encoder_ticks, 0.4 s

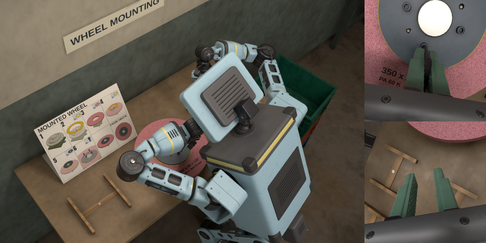R joints 122 52 -79 106 -53 93 -56, 423 -183 203, -36 41 -84, 88 46 -16, 24. L joints 135 30 -90 139 -90 89 -73, 346 88 158, 25 -1 -97, -4 -100 0, 6. Torso joints 369. Base. Camera -182 931 1733, 31 -49 -81, -79 -61 6
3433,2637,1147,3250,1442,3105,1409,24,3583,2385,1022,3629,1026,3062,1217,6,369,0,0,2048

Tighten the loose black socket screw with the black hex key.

3434,2637,1148,3250,1442,3106,1409,24,3572,2408,1030,3641,1014,3043,1101,0,369,0,0,2048
